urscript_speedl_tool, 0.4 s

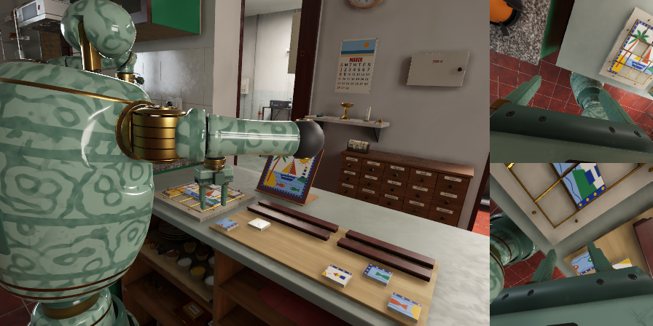R -81 353 809, 0 100 1, 87 0 49, 59. L -454 118 1090, 0 100 0, 85 0 -53, 110. Base. Camera 413, 1 26 97, 100 -6 0

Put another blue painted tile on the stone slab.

speedl(in_tool([-0.145, 0.035, 0.017, 0.00, 0.00, -0.81]), a=5) # right
rq_move(118) # right
speedl(in_tool([0.000, 0.000, 0.000, 0.00, 0.00, 0.00]), a=5) # left
rq_move(0) # left
set_base([0.000, 0.000, 0.000])
